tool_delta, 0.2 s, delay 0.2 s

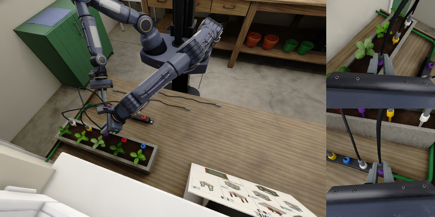R -381 692 512, 2 67 -74, -100 0 -3, 12. L -315 633 306, -72 67 -15, -20 0 98, 12. Base. Camera 776, -5 84 54, 100 6 0

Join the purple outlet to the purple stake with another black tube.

R493499506500501500488 L494499505500501500488 B500500500
